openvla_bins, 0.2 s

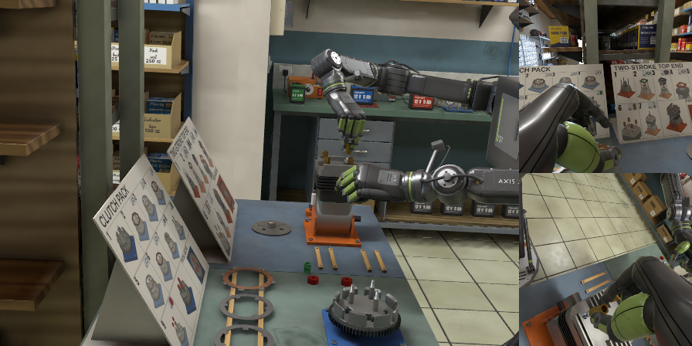R 235 -76 1665, -7 96 26, 56 25 -79, 1, tips 17 35 125, 16 58 125, 6 45 63, -10 43 56, -22 42 50. L 188 42 1345, -49 41 77, 84 47 28, 15, tips 15 -26 124, 15 -68 125, 6 -43 74, -10 -40 66, -21 -39 60. Base. Camera 611, 5 -96 -27

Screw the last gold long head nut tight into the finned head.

128 131 129 127 128 128 1 127 129 127 128 128 128 128 128 128 128 128 128 128 128 128 128 128 128 128 128 128 41 128 128 128 128 128 128 128 128 128 128 128 128 128 128 128 128 128 128
